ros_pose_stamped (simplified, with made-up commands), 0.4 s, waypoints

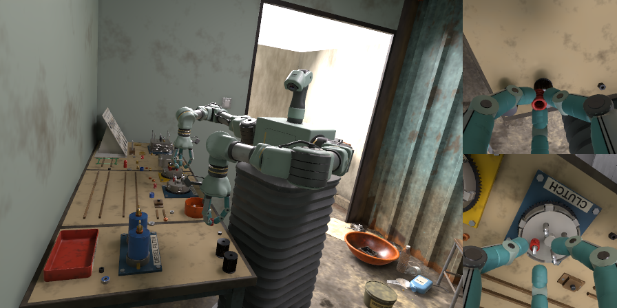R 256 -453 134, 0 0 -100, 36 93 0, 30, tips 0 -23 147, 20 11 147, -20 11 147. L 436 66 130, 1 0 -100, -8 -100 0, 11, tips 0 13 146, 12 -7 146, -12 -7 146. Base. Camera 940 704 550, -63 -74 -24, -77 62 13
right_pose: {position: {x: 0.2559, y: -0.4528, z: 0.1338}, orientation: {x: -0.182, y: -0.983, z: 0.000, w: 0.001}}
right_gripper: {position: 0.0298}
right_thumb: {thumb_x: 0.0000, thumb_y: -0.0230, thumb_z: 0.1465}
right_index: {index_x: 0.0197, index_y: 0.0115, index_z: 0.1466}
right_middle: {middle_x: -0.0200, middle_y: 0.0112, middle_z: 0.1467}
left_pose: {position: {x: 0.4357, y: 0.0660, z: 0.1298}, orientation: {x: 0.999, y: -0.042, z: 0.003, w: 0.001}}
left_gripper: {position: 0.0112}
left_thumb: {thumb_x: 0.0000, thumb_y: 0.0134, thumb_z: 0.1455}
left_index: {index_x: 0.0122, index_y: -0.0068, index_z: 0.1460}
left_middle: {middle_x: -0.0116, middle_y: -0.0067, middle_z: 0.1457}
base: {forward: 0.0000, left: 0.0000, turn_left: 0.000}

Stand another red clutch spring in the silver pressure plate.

right_pose: {position: {x: 0.2557, y: -0.4527, z: 0.1339}, orientation: {x: -0.182, y: -0.983, z: 0.000, w: 0.001}}
right_gripper: {position: 0.0300}
right_thumb: {thumb_x: 0.0000, thumb_y: -0.0231, thumb_z: 0.1465}
right_index: {index_x: 0.0201, index_y: 0.0117, index_z: 0.1465}
right_middle: {middle_x: -0.0194, middle_y: 0.0107, middle_z: 0.1464}
left_pose: {position: {x: 0.4357, y: 0.0658, z: 0.1298}, orientation: {x: 0.999, y: -0.042, z: 0.003, w: 0.001}}
left_gripper: {position: 0.0000}
left_thumb: {thumb_x: 0.0000, thumb_y: 0.0065, thumb_z: 0.1425}
left_index: {index_x: 0.0021, index_y: -0.0024, index_z: 0.1407}
left_middle: {middle_x: -0.0011, middle_y: -0.0023, middle_z: 0.1400}
base: {forward: -0.0309, left: -0.0842, turn_left: -0.002}
